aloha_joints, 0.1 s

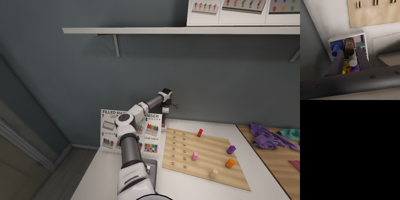R joints -31 84 87 71 97 91 52, 865 -48 125, 0 0 -100, -100 3 0, 30. Torso joints 682. Base. Camera 258 9 711, 82 8 -57, 10 -99 0
[-0.538, 1.466, 1.516, 1.231, 1.688, 1.590, 0.913, 0.27, 0.682, 0.000, 0.000, 0.000]

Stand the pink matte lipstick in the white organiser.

[-0.526, 1.498, 1.497, 1.298, 1.661, 1.627, 0.835, 0.27, 0.682, 0.000, 0.000, 0.000]
